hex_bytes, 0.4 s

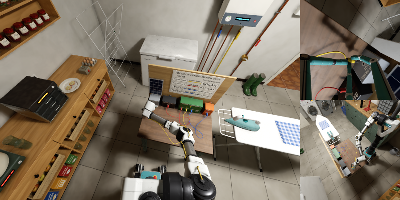R 24 1151 667, 10 90 43, 21 -44 87, 11, tips 0 -13 167, 10 3 200, -12 4 201. Base. Camera 2001, 0 83 56, 100 0 0

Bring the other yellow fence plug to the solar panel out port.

7FC82681C8057F781CECE800800800800800800800800800800800800
